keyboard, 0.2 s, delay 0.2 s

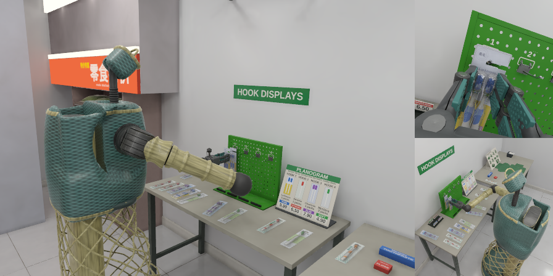R 128 552 1983, 73 -4 68, 68 -1 -74, 34. Base. Camera 798, 0 21 98, 100 -2 0

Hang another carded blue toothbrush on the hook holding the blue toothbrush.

> d5 f2 w5 x3
